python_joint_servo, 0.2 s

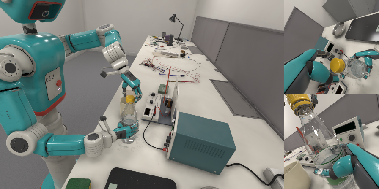R joints 19 16 -11 84 97 -40 0, 411 -46 94, 8 98 -16, 99 -7 10, 52, tips 17 0 82, 15 63 82, 4 61 83, -8 62 80, -19 68 68. L joints 115 13 -103 88 76 -61 61, 412 -49 214, 0 -1 -100, -93 37 0, 40, tips 10 -6 82, 16 -56 83, 4 -56 83, -7 -26 44, -14 -26 40. Torso joints 298. Camera 483 -479 493, -6 85 -52, 99 12 8
right.servo_j([0.340, 0.277, -0.200, 1.460, 1.698, -0.695, 0.005])
right.gripper.move(0.052)
right.move_thumb(0.017, 0.000, 0.082)
right.move_index(0.015, 0.063, 0.082)
right.move_middle(0.004, 0.061, 0.083)
right.move_ring(-0.008, 0.062, 0.080)
right.move_little(-0.019, 0.068, 0.068)
left.servo_j([2.006, 0.225, -1.795, 1.543, 1.329, -1.057, 1.068])
left.gripper.move(0.040)
left.move_thumb(0.010, -0.006, 0.082)
left.move_index(0.016, -0.056, 0.083)
left.move_middle(0.004, -0.056, 0.083)
left.move_ring(-0.007, -0.026, 0.044)
left.move_little(-0.014, -0.026, 0.040)
torso.move(0.298)

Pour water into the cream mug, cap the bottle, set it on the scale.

right.servo_j([0.340, 0.275, -0.203, 1.453, 1.695, -0.695, 0.002])
right.gripper.move(0.036)
right.move_thumb(0.011, 0.039, 0.073)
right.move_index(0.014, 0.039, 0.081)
right.move_middle(0.003, 0.045, 0.080)
right.move_ring(-0.008, 0.057, 0.080)
right.move_little(-0.019, 0.069, 0.067)
left.servo_j([2.007, 0.221, -1.793, 1.536, 1.332, -1.058, 1.065])
left.gripper.move(0.029)
left.move_thumb(0.010, -0.016, 0.082)
left.move_index(0.016, -0.047, 0.083)
left.move_middle(0.004, -0.047, 0.083)
left.move_ring(-0.007, -0.026, 0.043)
